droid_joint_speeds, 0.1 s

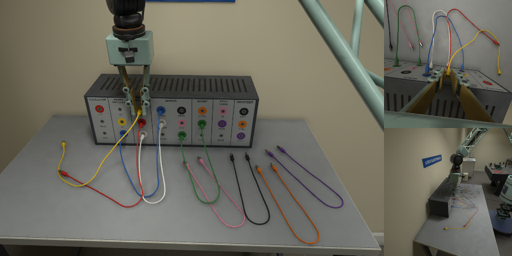R joints -31 48 88 -2 42 33, 788 452 173, 4 0 -100, 0 100 0, 22. Torso joints 236. Base. Camera -8 254 619, 84 2 -55, 3 -100 0

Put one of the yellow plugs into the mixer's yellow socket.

[-0.01, -0.08, 0.05, 0.00, 0.03, 0.01, 0.88, 0.000, 0.000, 0.000, 0.00]
